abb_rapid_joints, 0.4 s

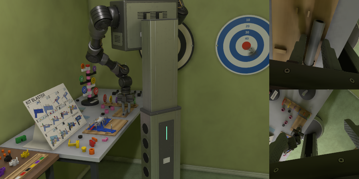R joints 134 13 -133 75 -74 48 142, 591 -228 642, 0 0 -100, 0 -100 0, 110. L joints 53 -7 -123 74 -53 -28 -53, 312 -4 26, 0 0 -100, -72 -70 0, 30. Torso joints 931. Base. Camera -1521 959 716, 84 -48 -25, -50 -87 -3
T_ROB_R: MoveAbsJ [133.8,13.3,-132.5,74.8,-74.4,48.4,141.8], vmax, fine, tool0;
T_ROB_R: g_MoveTo 110.0;
T_ROB_L: MoveAbsJ [53.4,-6.6,-123.4,74.0,-52.9,-27.6,-53.4], vmax, fine, tool0;
T_ROB_L: g_MoveTo 29.8;
Set_torso [931.4];
Set_base [0.0,0.0,0.0];

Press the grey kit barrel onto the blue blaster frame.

T_ROB_L: MoveAbsJ [53.5,-6.6,-123.3,74.2,-53.1,-27.6,-53.3], vmax, fine, tool0;
T_ROB_L: g_MoveTo 11.8;
Set_base [0.1,0.0,0.0];
